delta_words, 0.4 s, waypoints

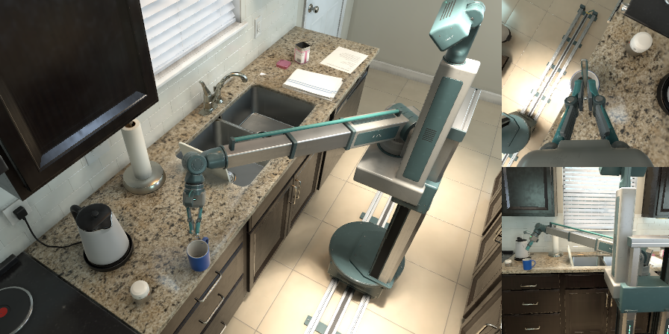R -184 1083 793, -1 82 -57, -100 -1 1, 6. Camera 1281, 0 70 71, 100 -1 0

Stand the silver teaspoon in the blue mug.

R right 2 down 51 near 17 tipnear 3 cw 1 tipright 1 close 6
